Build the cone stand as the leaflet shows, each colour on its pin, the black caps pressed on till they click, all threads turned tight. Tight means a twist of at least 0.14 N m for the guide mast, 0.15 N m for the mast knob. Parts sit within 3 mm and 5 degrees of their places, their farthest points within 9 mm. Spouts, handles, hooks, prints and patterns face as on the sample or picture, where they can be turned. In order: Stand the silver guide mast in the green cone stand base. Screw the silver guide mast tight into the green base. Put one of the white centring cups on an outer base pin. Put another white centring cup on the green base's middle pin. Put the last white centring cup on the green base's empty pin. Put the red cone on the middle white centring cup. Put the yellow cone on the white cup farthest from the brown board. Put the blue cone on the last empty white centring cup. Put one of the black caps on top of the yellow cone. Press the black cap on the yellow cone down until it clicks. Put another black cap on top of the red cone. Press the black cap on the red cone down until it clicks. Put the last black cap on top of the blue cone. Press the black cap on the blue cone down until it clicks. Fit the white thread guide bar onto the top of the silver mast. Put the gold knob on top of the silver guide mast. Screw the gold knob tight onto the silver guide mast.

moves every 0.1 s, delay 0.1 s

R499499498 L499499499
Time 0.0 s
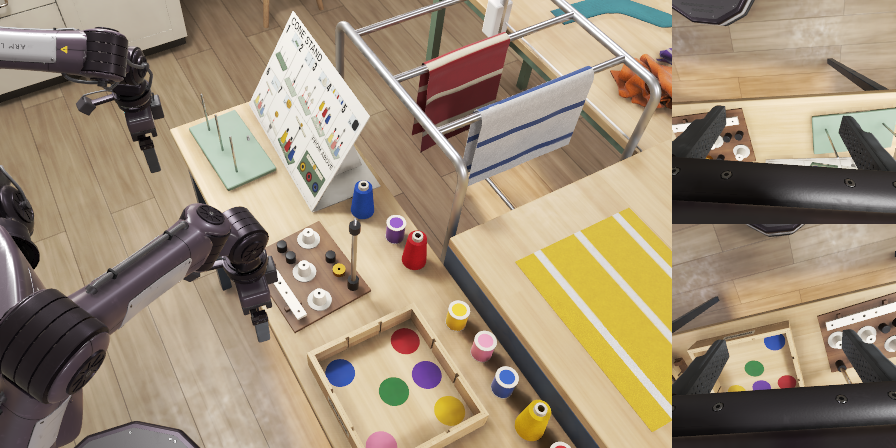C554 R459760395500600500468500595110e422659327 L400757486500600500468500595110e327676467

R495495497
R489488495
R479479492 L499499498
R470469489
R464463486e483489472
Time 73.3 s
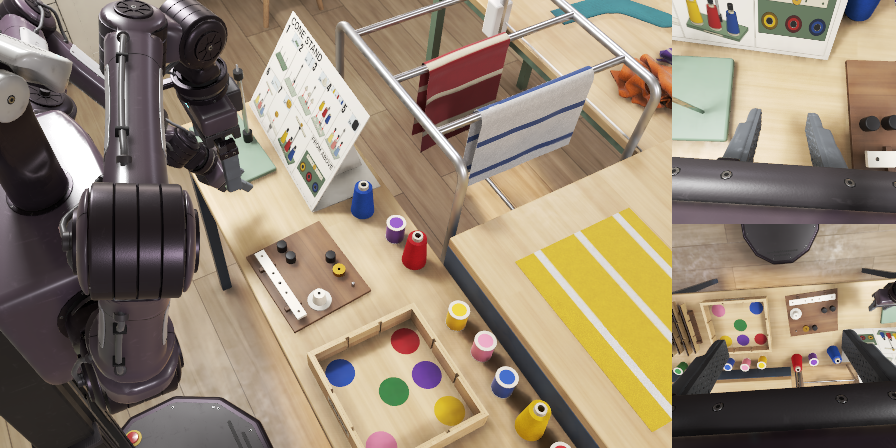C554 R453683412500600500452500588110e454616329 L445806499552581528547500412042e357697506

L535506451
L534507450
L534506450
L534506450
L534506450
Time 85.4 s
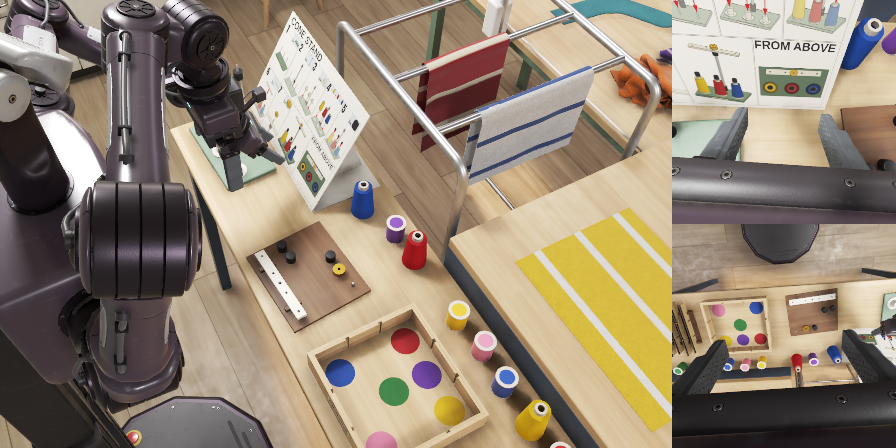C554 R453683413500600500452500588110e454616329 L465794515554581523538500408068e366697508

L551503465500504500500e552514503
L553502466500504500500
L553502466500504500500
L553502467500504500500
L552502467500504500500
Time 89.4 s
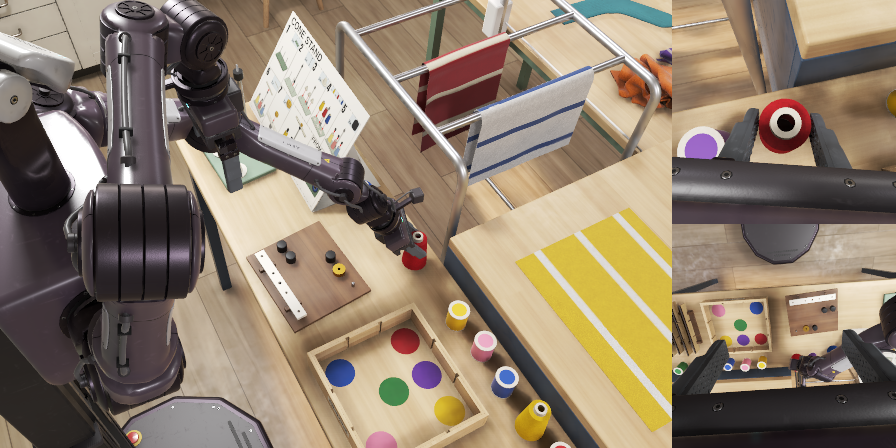C554 R453683412500600500452500588110e454615330 L541818468558581510518500402047e436722471

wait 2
L499499499500500500490
L499497499
L499489499
L498477501
L493465503
L486457509500499499500e487476533
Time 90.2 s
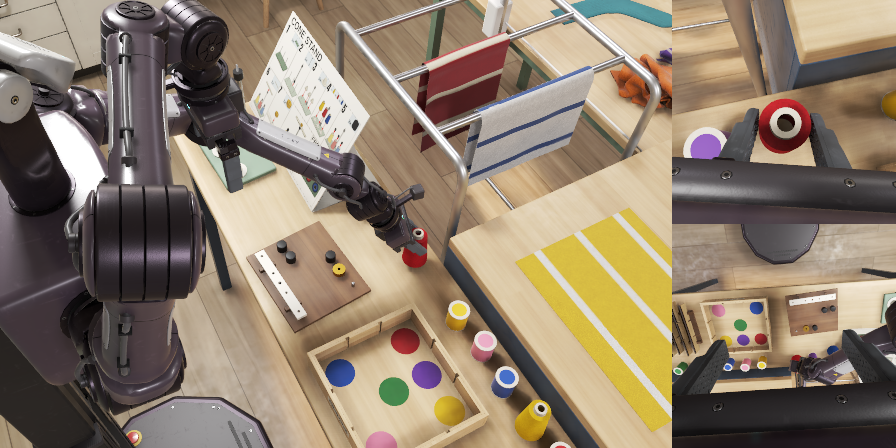C554 R453683412500600500452500588110e454615330 L541812468557581511518500402047e434718478

L473460518500497500500
L460468527500497500500
L455472531499497500500
L455473531499496500500
L455475531500496500500
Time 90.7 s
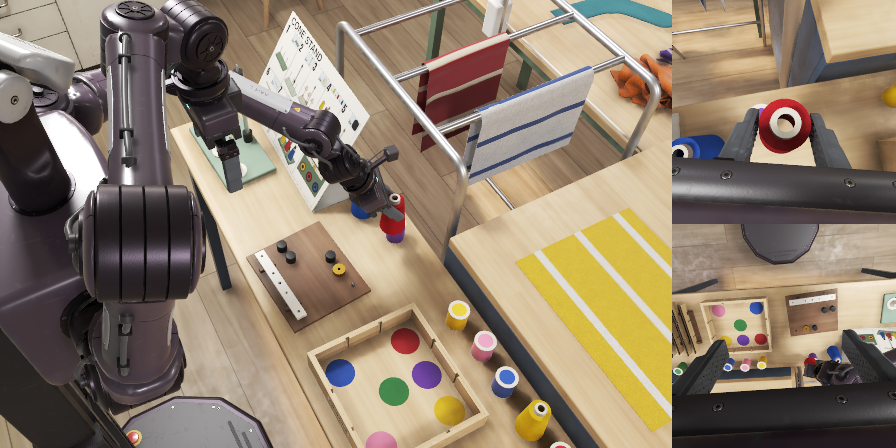C554 R453683412500600500452500588110e454616329 L523793481557581513523499403047e414706499

L454477532500497501500
L454479532500497501500
L453483532500496500500
L452486532500496500500
L451489533500496500500
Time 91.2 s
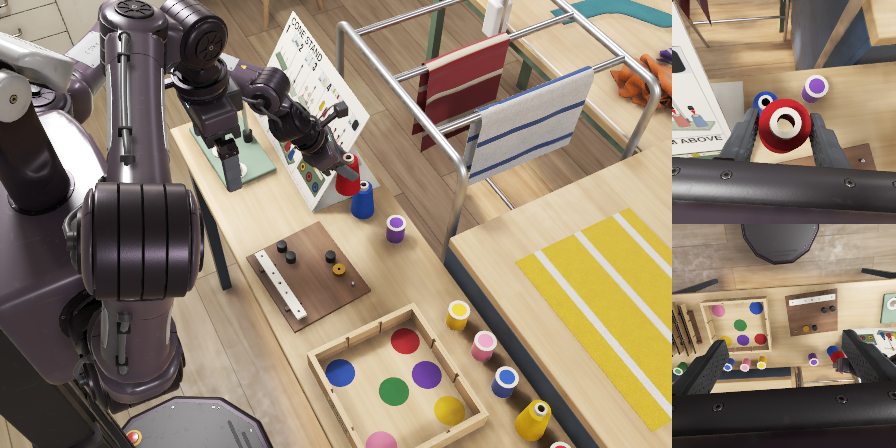C554 R453683412500600500452500588110e454616330 L497782499556581517530500404047e387699509

L451492533500496500500
L451496533500497500500
L452497533500497500500
L452498533500496500500
L451498533500496500500
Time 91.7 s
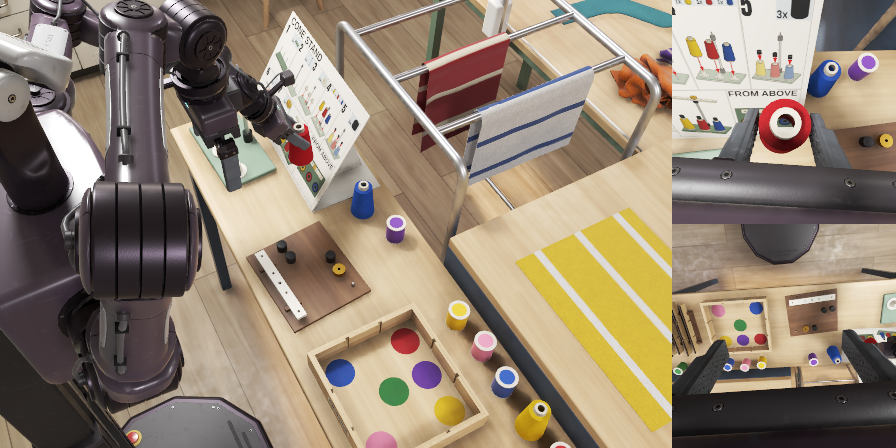C554 R453683412500600500452500588110e454616329 L470779518555581521536499407047e359693507

L451498532500497500500
L452498533500497500500
L451498534500496501500
L451497534501496501500e472492486
L452498532501496500500e475494486
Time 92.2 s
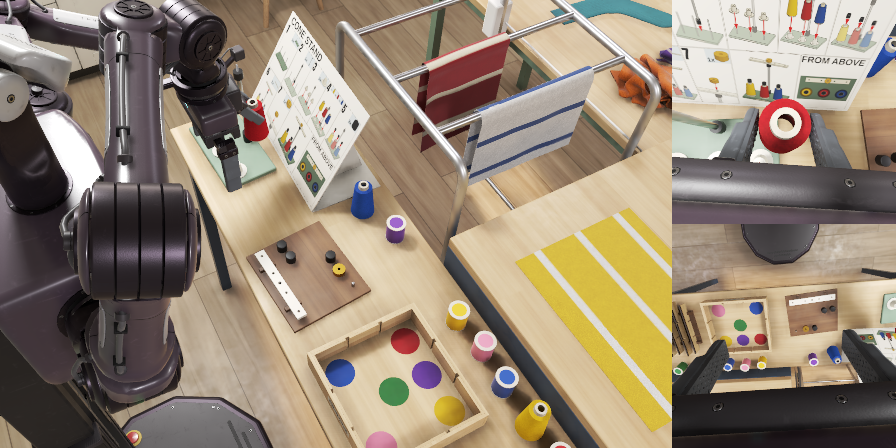C554 R453683412500600500452500588110e454616329 L443779538553581524542500409047e340687499

L455498530500496500500e480495487
L459497527500497500500e485496489
L469498520500498500500
L481499513
L491499505
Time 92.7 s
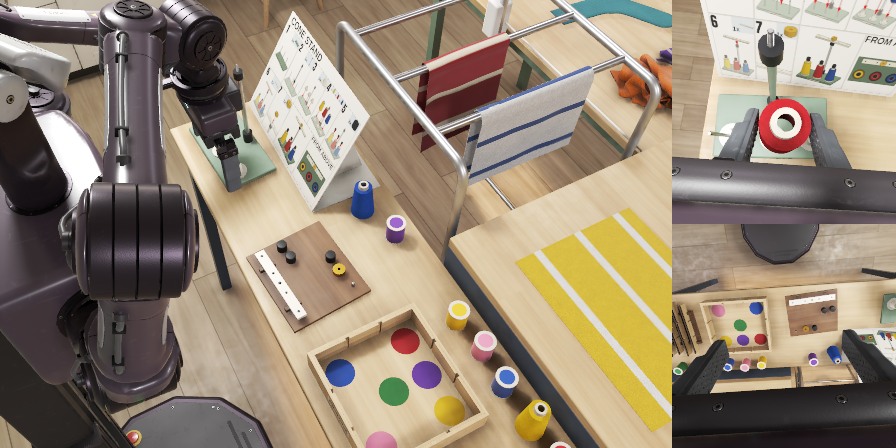C554 R453683412500600500452500588110e454616329 L422778552552581527547499412047e333685493

hold
L500498498
hold
hold
hold
hold
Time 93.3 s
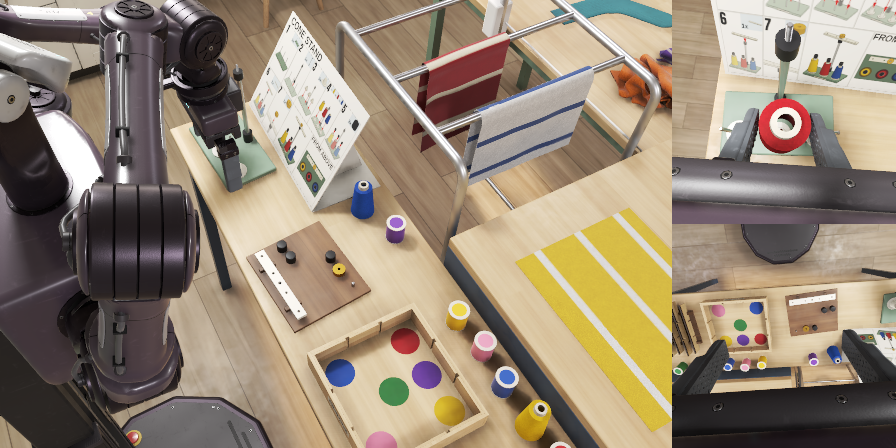C554 R453683412500600500452500588110e454616329 L421778553551581527547500412047e332685493

L500498498
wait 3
L500501499
L501503499
L501506499
L500509499
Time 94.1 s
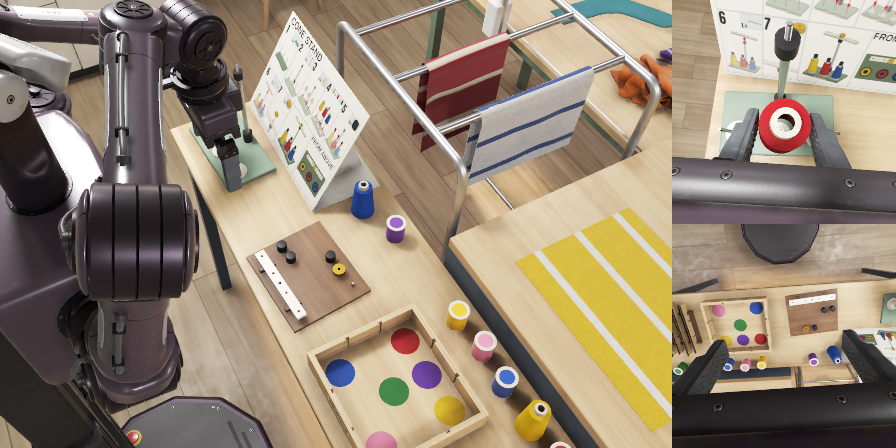C554 R453683412500600500452500588110e454616329 L421779553552581527547500412047e333685494

L499511498
L499513498
L499523498
L499534499
L500541499
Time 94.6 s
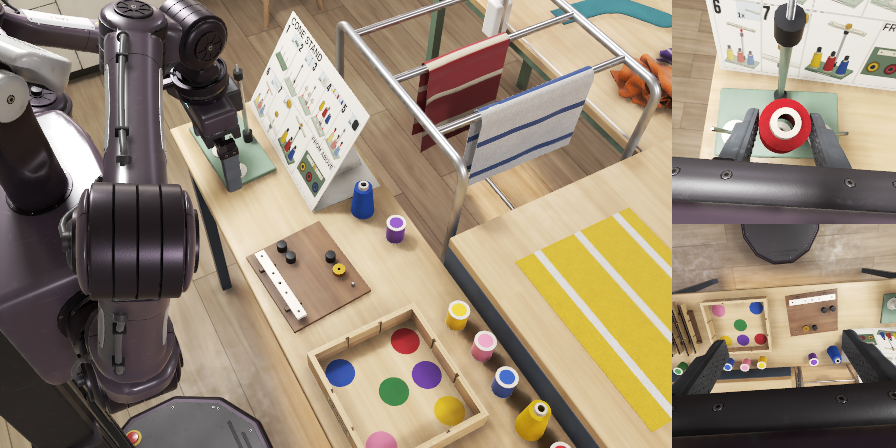C554 R453683412500600500452500588110e454616329 L421790553552581527547499412047e339687498

L500543499
L499537498
L499528498
L499519498
L499512498
